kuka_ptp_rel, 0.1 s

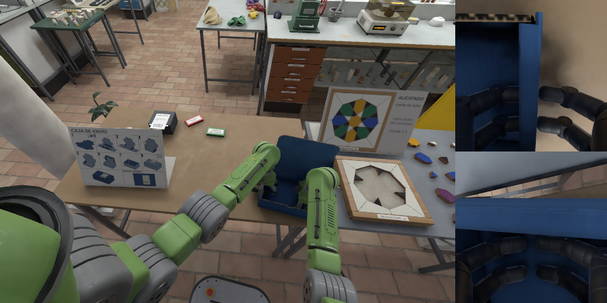R joints 1 -7 35 69 31 -103 -147, 531 -209 3, 21 -2 -98, -98 3 -21, 11, tips 18 -13 131, 18 14 131, -18 13 131, -18 -13 130. L joints -26 13 47 26 35 -100 -37, 533 -41 12, 0 -9 -100, 5 99 -9, 8, tips 18 14 129, 18 -10 126, -18 -10 126, -18 14 126. Torso joints 755. Base. Camera 103 17 796, 60 14 -78, 22 -97 0

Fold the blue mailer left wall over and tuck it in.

R: GRIP(10.4)
L: PTP_REL {A1 0.35, A2 -0.60, A3 1.06, A4 0.25, A5 1.02, A6 -0.75, A7 0.08}
L: GRIP(12.4)
L: SET_thumb({thumb_x 0.0, thumb_y 1.9, thumb_z 0.9})
